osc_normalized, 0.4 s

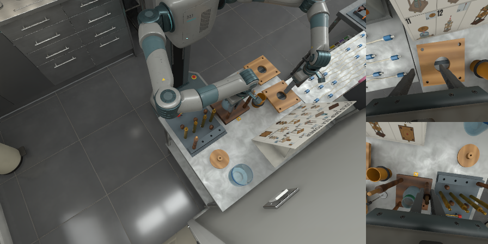R 560 -65 951, 0 0 -100, 0 -100 0, 21. L 633 364 873, 0 0 -100, -8 -100 0, 83. Base. Camera 805 -566 1901, -31 23 -92, 56 83 2

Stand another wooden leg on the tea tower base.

[0.001, -0.001, -0.014, 0.000, 0.000, 0.000, 0.81, 0.000, 0.000, 0.000, 0.000, 0.000, 0.000, -0.29, 0.000, 0.000, 0.000]
